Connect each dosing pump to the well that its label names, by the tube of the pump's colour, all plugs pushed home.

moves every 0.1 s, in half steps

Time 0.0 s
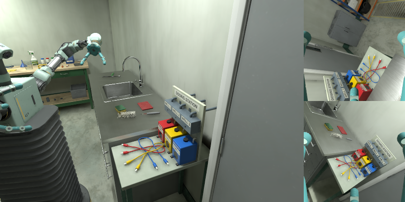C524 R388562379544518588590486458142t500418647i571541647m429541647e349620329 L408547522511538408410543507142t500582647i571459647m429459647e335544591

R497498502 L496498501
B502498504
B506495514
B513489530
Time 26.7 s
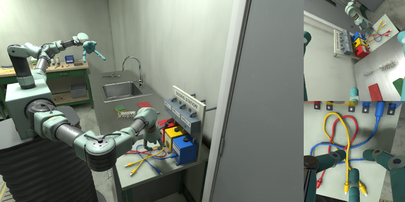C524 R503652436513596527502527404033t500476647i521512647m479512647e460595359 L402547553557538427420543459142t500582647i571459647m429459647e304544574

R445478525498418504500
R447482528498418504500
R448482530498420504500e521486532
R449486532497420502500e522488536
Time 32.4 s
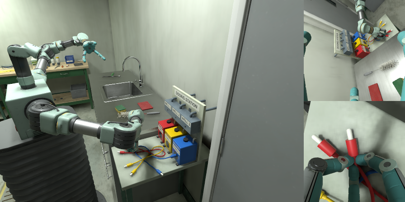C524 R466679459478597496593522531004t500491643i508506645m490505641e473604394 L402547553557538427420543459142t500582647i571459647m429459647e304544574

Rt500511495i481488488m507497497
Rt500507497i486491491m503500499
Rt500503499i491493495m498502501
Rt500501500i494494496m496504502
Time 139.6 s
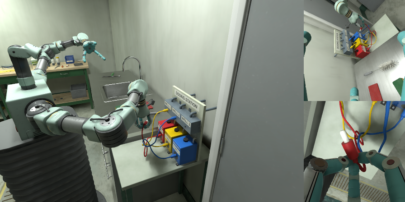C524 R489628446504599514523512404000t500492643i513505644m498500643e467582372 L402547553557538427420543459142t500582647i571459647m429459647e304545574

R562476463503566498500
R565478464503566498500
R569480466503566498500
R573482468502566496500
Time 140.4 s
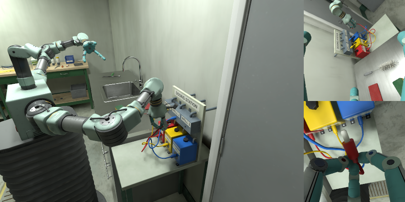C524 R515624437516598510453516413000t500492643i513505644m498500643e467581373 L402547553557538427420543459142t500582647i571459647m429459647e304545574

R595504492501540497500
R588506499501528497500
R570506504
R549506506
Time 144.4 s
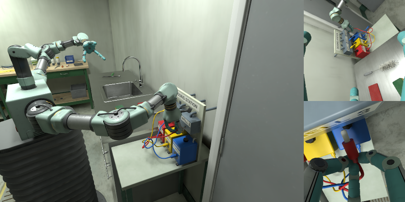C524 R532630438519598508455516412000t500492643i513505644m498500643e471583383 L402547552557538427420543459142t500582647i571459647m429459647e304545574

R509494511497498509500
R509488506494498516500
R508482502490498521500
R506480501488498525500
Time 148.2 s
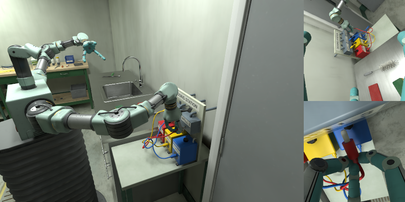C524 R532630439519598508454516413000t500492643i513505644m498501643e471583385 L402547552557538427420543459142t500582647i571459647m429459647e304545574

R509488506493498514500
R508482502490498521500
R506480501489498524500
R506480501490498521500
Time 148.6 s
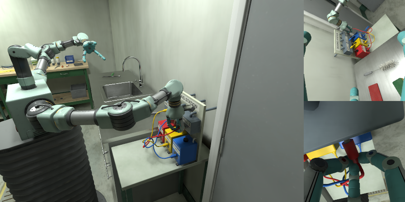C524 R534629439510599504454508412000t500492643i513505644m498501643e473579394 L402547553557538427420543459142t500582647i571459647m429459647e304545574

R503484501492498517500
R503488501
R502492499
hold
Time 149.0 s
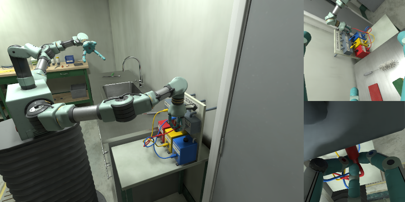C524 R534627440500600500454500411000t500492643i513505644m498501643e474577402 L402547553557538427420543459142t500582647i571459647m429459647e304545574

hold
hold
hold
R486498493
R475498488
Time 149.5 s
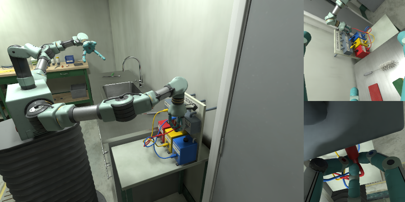C524 R534627440501600500454500411000t500492643i513505644m498501643e474576402 L402547553557538427420543459142t500582647i571459647m429459647e304545574

R475496488
R482496491
hold
hold
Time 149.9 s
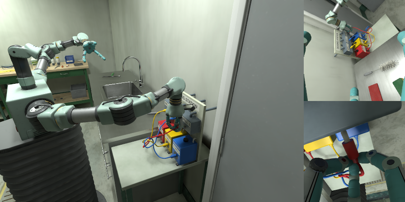C524 R531626438501600500454501411000t500492643i513505644m498501643e473577397 L402547552557538427420543459142t500582647i571459647m429459647e304545574

hold
hold
R498500497502500496500
R498504494505500489500
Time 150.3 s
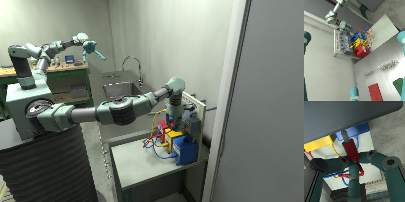C524 R531627438501600500454501411000t500492643i513505644m498501643e473577396 L402547553557538427420543459142t500582647i571459647m429459647e304545574

R499510491508502480500
R501512490511502473500
R499512491511502473500
R498508494510502479500
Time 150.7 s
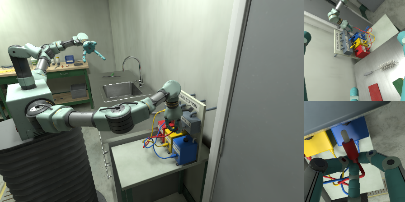C524 R531629437513599505454511412000t500492643i513505644m498501643e472581386 L402547552557538427420543459142t500582647i571459647m429459647e304545574

R498504497
hold
R499498498
hold
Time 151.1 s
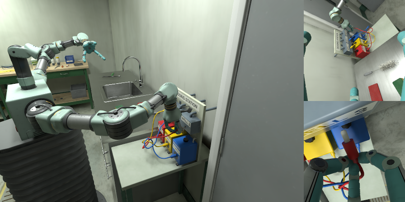C524 R532630437519598508454516412000t500492643i513505644m498501643e471582383 L402547553557538427420543459142t500582647i571459647m429459647e304545574

hold
hold
R498498504
R500498507
R503498512
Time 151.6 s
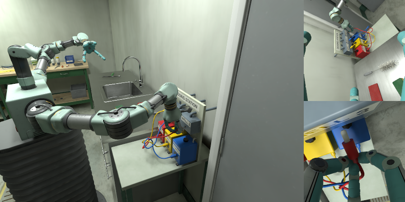C524 R532630438519598508454516412000t500492643i513505644m498501643e471582383 L402547552557538427420543459142t500582647i571459647m429459647e304545574

R508498512
R509494511497500507500
R509490506494498513500
R508482504490498521500
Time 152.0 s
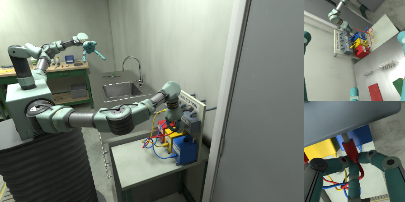C524 R533629439514599506454512412000t500492643i513505644m498501643e472581388 L402547552557538427420543459142t500582647i571459647m429459647e304545574

R507480503489498524500
R506480501490498521500
R504482499492498517500
hold
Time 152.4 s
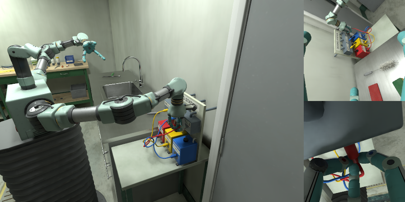C524 R534627439502600501454502411000t500492643i513505644m498501643e474577399 L402547553557538427420543459142t500582647i571459647m429459647e304545574

hold
hold
hold
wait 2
R506498501504500488500
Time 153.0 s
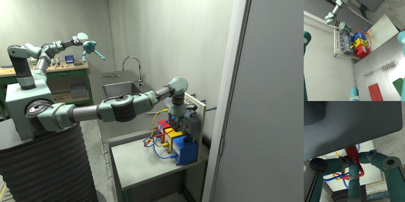C524 R534627439501600500454501411000t500492643i513505644m498501643e474576402 L402547553557538427420543459142t500582647i571459647m429459647e304545574

R508498502511500476500
R511498502514500467500
R512496504516500463500
R512496504514500467500
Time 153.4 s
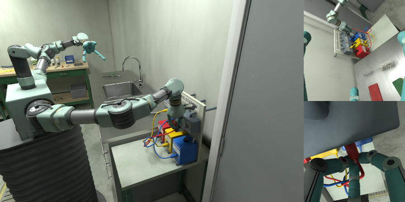C524 R535627440514599506455512412000t500493643i513506644m498501643e473579392 L402547552557538427420543459142t500582647i571459647m429459647e304545574

R516492506511500473500
R518492509m536479459
R521492510t500527478
R524492511i463478463
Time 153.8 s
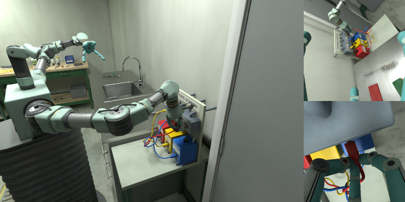C524 R536627441523597510455520413000t500495642i511508644m496504644e472582387 L402547552557538427420543459142t500582647i571459647m429459647e304545574

R526492509501498494500
R524492508t500525479m537477458
hold
hold
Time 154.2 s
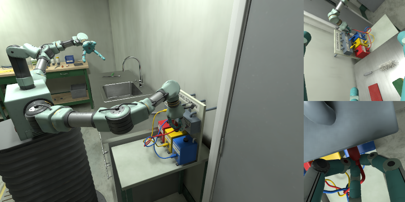C524 R537627441523597510455520413000t500496642i511509644m496505644e472582389 L402547552557538427420543459142t500582647i571459647m429459647e304545574

hold
R518490505
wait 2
R510490501
R501492497
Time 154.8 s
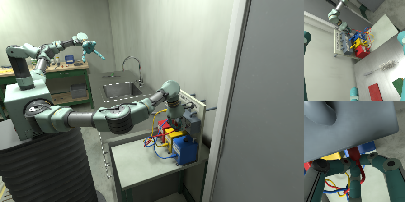C524 R537627441524597510456520413000t500496642i511509644m496505644e473582389 L402547552557538427420543459142t500582647i571459647m429459647e305545574

R494492494
R489494491
hold
R491492494
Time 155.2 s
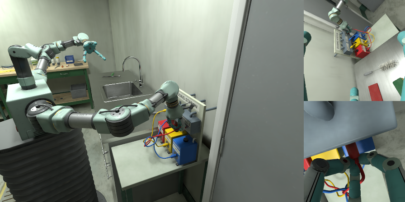C524 R537627441525596510456521412000t500495642i512507644m497503644e472582386 L403547553557538427420543459142t500582647i571459647m429459647e304545574

hold
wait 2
Rt500527478
Rt500524481i465480468m533480464
Rt500511492i478488485m517490484
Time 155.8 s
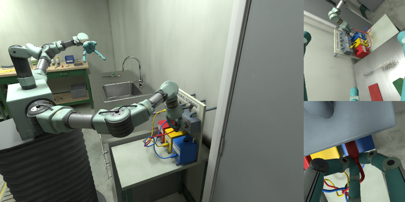C524 R536627441525596511457521412000t500493643i513506644m497502643e472582385 L402547553557538427420543459142t500582647i571459647m429459647e304545574

R497490495t500493502i497499499m494503500
R496486493t500487503i505504502m485509503
R494482494t500488503i506505502m483511504
R494478494t500489503i506505502m485511504
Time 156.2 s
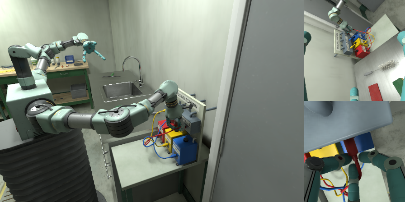C524 R536626440526596511457521412018t500483645i516509646m486507645e471581384 L402547552557538427420543459142t500582647i571459647m429459647e304545574

R495480496t500493502i502502501m490508502
R495480496t500498501m494506501
R489470495t500501500i499499500
R480456492t500502500m500502500
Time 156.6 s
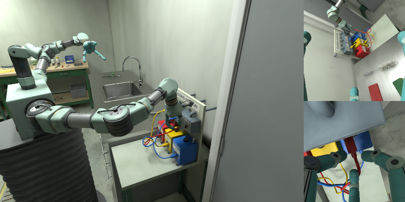C524 R536623440526596511457521412031t500477647i518511647m476513647e471580384 L402547553557538427420543459142t500582647i571459647m429459647e304545574

R464436486m503499500
R447420478m505496499
R428410471m505496499
R413406464
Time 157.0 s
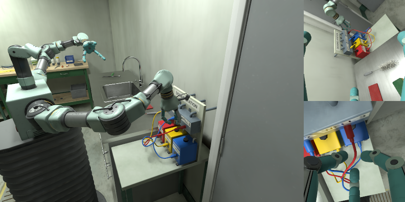C524 R529612437526596511457521412027t500479647i518510647m480512647e469575379 L402547552557538427420543459142t500582647i571459647m429459647e304545574

R401408460
R395412457m501499500
R391416455
R388420455
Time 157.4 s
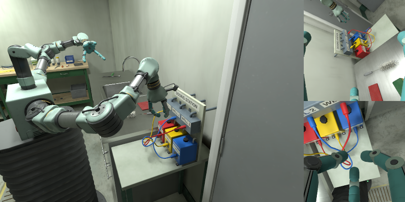C524 R513597430526596511457522412025t500479647i518510647m482510647e463569369 L402547552557538427420543459142t500582647i571459647m429459647e304545574

R397428458
R413442464
R440460475
R465478487
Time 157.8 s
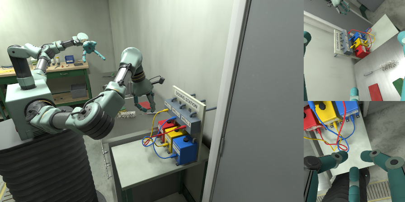C524 R498587424526596511457522412025t500479647i518510647m482510647e458566362 L402547552557538427420543459142t500582647i571459647m429459647e304545574

hold
hold
hold
hold
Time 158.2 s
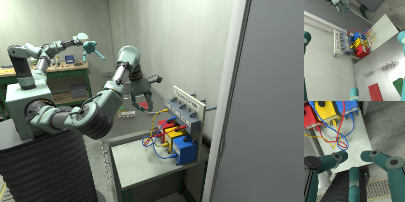C524 R497587424526596511457521412025t500479647i518510647m482510647e458566361 L402547553557538427420543459142t500582647i571459647m429459647e304545574

R496496498
hold
hold
hold
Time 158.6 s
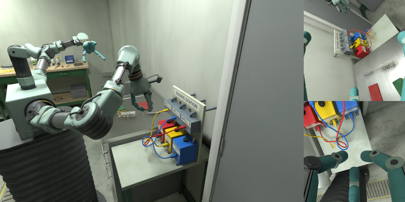C524 R496586423526596511457521412025t500479647i518510647m482510647e458566361 L402547552557538427420543459142t500582647i571459647m429459647e304545574

hold
hold
hold
hold
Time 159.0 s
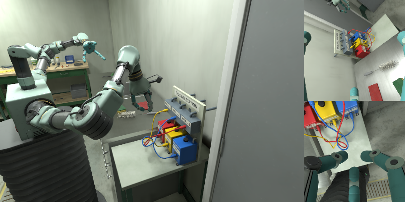C524 R496587423526596511457521412025t500479647i518510647m482510647e458566361 L402547552557538427420543459142t500582647i571459647m429459647e304545574

hold
hold
hold
hold
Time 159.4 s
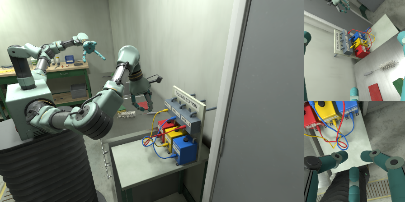C524 R496587423526596511457521412025t500479647i518510647m482510647e458566361 L402547552557538427420543459142t500582647i571459647m429459647e304545574

done
